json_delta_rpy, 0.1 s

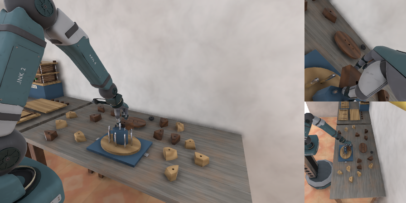R 562 -20 122, 1 -6 -100, 100 1 1, 29, tips 15 16 124, 15 76 125, 6 45 62. Base. Camera -87 -432 514, 88 34 -34, 37 -93 3

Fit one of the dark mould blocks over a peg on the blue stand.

{"arm": {"position": {"x": -4.0, "y": -0.5, "z": 0.1}, "grip": 0.15}}
